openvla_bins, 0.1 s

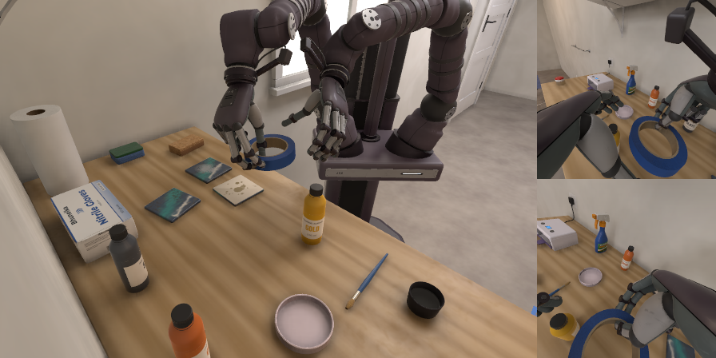R -20 -41 632, 32 80 50, -48 59 -65, 9, tips 15 29 139, 26 51 141, 6 55 141, -9 36 58, -23 35 52. L 60 -89 668, -61 76 23, -30 -49 82, 114, tips 15 38 129, 21 -123 132, 4 -123 132, -13 -124 127, -30 -125 109. Camera 1427, 0 -83 -56

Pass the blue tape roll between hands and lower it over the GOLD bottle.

128 128 128 128 128 128 0 128 128 128 128 128 128 128 128 128 128 128 128 128 128 128 118 132 127 128 128 128 255 128 128 128 128 128 128 128 128 128 128 128 128 128 128 128
